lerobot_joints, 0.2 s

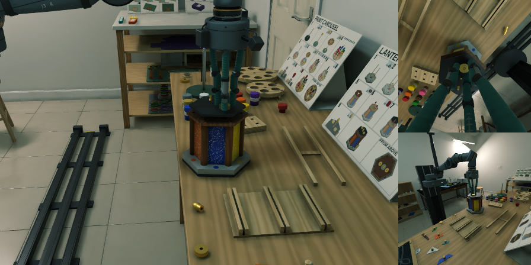R joints -24 16 71 25 -32 102 167, 719 132 1008, 1 0 -100, -19 -98 0, 25. Torso joints 850. Base. Camera 569 -766 1360, 9 90 -43, 100 -9 0
{"j1.pos": -23.5, "j2.pos": 15.9, "j3.pos": 70.7, "j4.pos": 24.5, "j5.pos": -31.6, "j6.pos": 101.8, "j7.pos": 166.8, "grip.pos": 19, "t1.pos": 849.6, "forward.pos": 0.0, "left.pos": 0.0, "turn_left.pos": 0.0}

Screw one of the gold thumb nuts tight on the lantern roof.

{"j1.pos": -23.5, "j2.pos": 15.7, "j3.pos": 70.7, "j4.pos": 24.4, "j5.pos": -31.7, "j6.pos": 101.8, "j7.pos": 167.0, "grip.pos": 15, "t1.pos": 849.6, "forward.pos": 0.0, "left.pos": 0.2, "turn_left.pos": 0.0}
